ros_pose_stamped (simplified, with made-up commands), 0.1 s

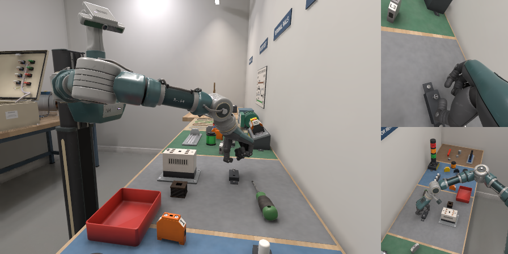R 649 -67 47, -1 0 -100, 60 80 -1, 12, tips 17 28 107, 18 66 108, 6 43 74, -9 40 65, -21 39 59. Base. Camera 713 -770 302, -30 94 -19, 95 30 0
pose: {position: {x: 0.6485, y: -0.0673, z: 0.0473}, orientation: {x: -0.318, y: -0.948, z: 0.002, w: 0.003}}
gripper: {position: 0.0118}
thumb: {thumb_x: 0.0170, thumb_y: 0.0280, thumb_z: 0.1066}
index: {index_x: 0.0177, index_y: 0.0662, index_z: 0.1082}
middle: {middle_x: 0.0063, middle_y: 0.0434, middle_z: 0.0741}
ring: {ring_x: -0.0095, ring_y: 0.0398, ring_z: 0.0653}
little: {little_x: -0.0212, little_y: 0.0393, little_z: 0.0592}
base: {forward: 0.0000, left: 0.0000, turn_left: 0.000}

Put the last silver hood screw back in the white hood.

pose: {position: {x: 0.6486, y: -0.0678, z: 0.0417}, orientation: {x: -0.322, y: -0.947, z: 0.002, w: 0.003}}
gripper: {position: 0.0098}
thumb: {thumb_x: 0.0180, thumb_y: 0.0300, thumb_z: 0.1066}
index: {index_x: 0.0177, index_y: 0.0632, index_z: 0.1082}
ring: {ring_x: -0.0095, ring_y: 0.0402, ring_z: 0.0646}
little: {little_x: -0.0207, little_y: 0.0393, little_z: 0.0588}
base: {forward: 0.0000, left: 0.0001, turn_left: 0.000}
